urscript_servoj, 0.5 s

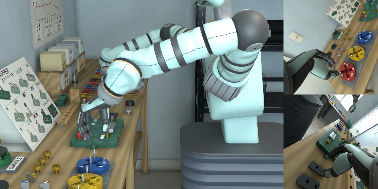R joints 75 82 -86 82 161 -74 -69, 480 -355 71, 0 1 -100, 4 100 1, 45, tips 13 10 105, 19 68 105, 6 68 105. L joints 38 129 -47 114 148 -40 -17, 398 451 217, 0 0 -100, -94 34 0, 19, tips 13 -23 105, 20 -55 105, 5 -55 105. Torso joints 254. Base. Camera 197 1555 617, 7 -96 -26, -100 -7 -1
servoj([1.3144, 1.4286, -1.4993, 1.4379, 2.8178, -1.2957, -1.2051]) # right
rq_move(113) # right
set_thumb([0.013, 0.010, 0.105]) # right
set_index([0.019, 0.068, 0.105]) # right
set_middle([0.006, 0.068, 0.105]) # right
servoj([0.6647, 2.2539, -0.8153, 1.9930, 2.5802, -0.6907, -0.2997]) # left
rq_move(194) # left
set_thumb([0.013, -0.023, 0.105]) # left
set_index([0.020, -0.055, 0.105]) # left
set_middle([0.005, -0.055, 0.105]) # left
set_torso([0.254])
set_base([0.000, 0.000, 0.0000])

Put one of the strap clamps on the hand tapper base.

servoj([1.2263, 1.3748, -1.4027, 1.3653, 2.7949, -1.3880, -1.2452]) # right
servoj([0.6659, 2.2554, -0.8166, 1.9937, 2.5819, -0.6909, -0.3008]) # left
set_middle([0.005, -0.056, 0.105]) # left
set_base([0.000, 0.000, 0.0001])
